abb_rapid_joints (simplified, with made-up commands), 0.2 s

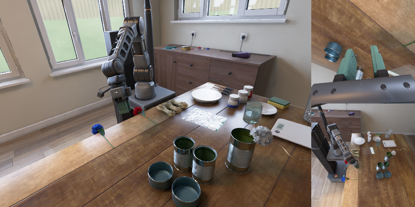R joints 55 12 110 22 46 -114, 363 -339 913, 36 -4 -93, -66 69 -29, 30. Torso joints 368. Camera 958 -654 1284, -68 57 -47, 66 75 -5
MoveAbsJ [54.7,11.7,109.5,22.1,46.3,-114.3], v10, fine, tool0;
g_MoveTo 30.1;
Set_torso [368.4];

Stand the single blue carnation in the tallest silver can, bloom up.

MoveAbsJ [59.5,12.6,110.3,25.5,46.6,-112.2], v200, fine, tool0;
